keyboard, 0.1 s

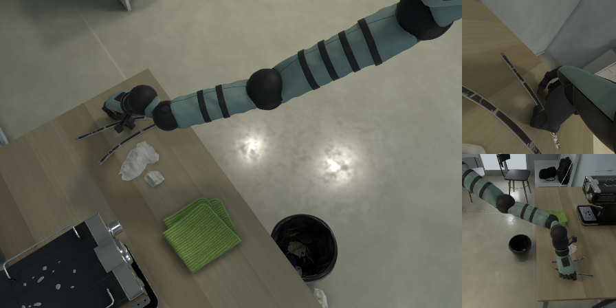R -322 1161 641, -3 100 -4, -77 0 64, 13, tips 16 27 109, 23 66 109, 5 44 75, -11 40 66, -27 38 60. Base. Camera 1900, 0 91 42, 100 0 0

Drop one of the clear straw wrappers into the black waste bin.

> f1 x1
